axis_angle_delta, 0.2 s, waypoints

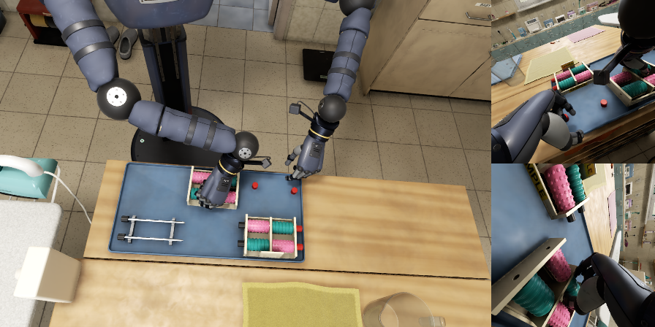R 524 -14 34, -36 -47 -80, 91 -35 -20, 19, tips 14 23 124, 15 70 125, 6 45 63, -10 43 56, -22 42 51. L 531 244 67, -12 -32 -94, -94 35 0, 19, tips 15 -23 124, 15 -70 126, 6 -44 74, -10 -40 66, -22 -40 59. Camera 856 -84 937, -39 22 -89, 31 95 10

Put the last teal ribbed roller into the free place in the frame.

right position: 0.0 0.0 0.0; rotation: 0.54 -0.81 0.24 0.1; gripper: 2.1; thumb: 0.0 -0.2 0.0; index: 0.0 0.2 0.0; middle: 0.0 0.0 0.0; ring: 0.0 0.0 0.0; little: 0.0 0.0 0.0
left position: 0.0 0.0 0.0; gripper: 1.6; thumb: 0.0 -0.3 0.0; index: 0.0 0.5 -0.1; middle: 0.0 0.0 0.0; ring: 0.0 0.0 0.0; little: 0.0 0.0 0.0
